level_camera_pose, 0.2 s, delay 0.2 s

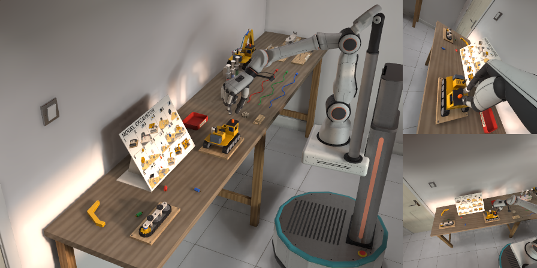R 159 1254 2243, -14 99 -2, -84 -13 -53, 8, tips 22 46 177, 22 88 178, 9 62 100, -14 58 90, -31 56 81. Base. Camera 1447, 0 53 85, 100 0 0
R540814811486599498416487447008t500500500i500500500m500500500r500500500l500500500 B500500500

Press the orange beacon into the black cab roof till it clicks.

R546816814497600500415497447033t500482500i499517500m500500505r500500503l501500503
